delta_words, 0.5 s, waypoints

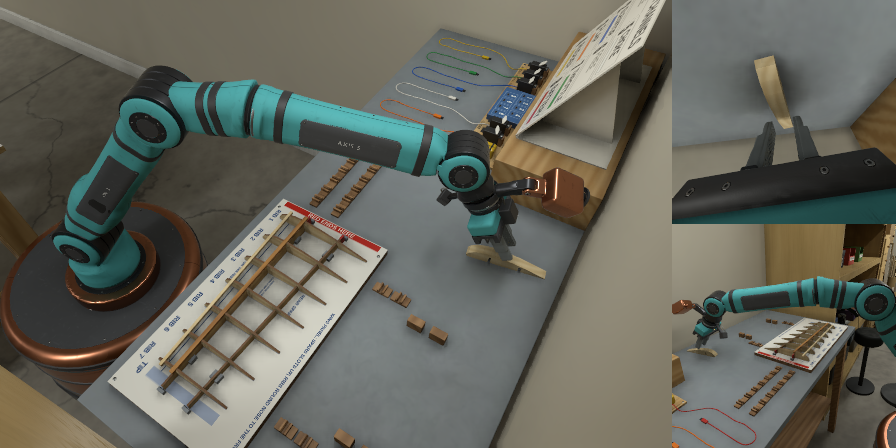R 302 774 561, 48 85 -21, 39 0 92, 26. Camera 823, -3 77 63, 100 4 0

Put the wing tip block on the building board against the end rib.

R near 1 tipaway 0 open 12
